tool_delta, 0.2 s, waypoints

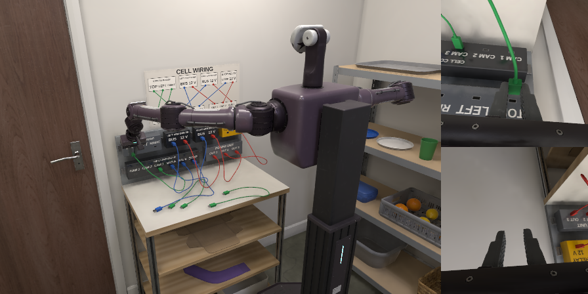R 436 582 1698, -50 64 58, -76 0 -65, 26. L -442 576 1423, -25 85 47, -88 0 -48, 17. Base. Camera 792, -1 36 93, 100 2 0

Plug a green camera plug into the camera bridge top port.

R500500500500500500500 L488500507500500499483 B500500500
